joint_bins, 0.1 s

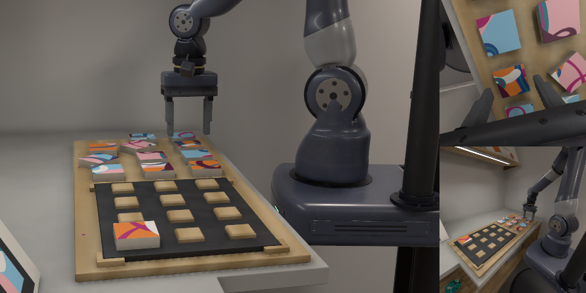R joints 18 15 115 0 50 -124, 347 -93 60, 0 0 -100, 96 27 0, 67. Torso joints 426. Camera 323 1143 338, -3 -97 -25, -100 3 2

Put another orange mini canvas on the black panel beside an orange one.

128 131 130 128 124 128 156 128
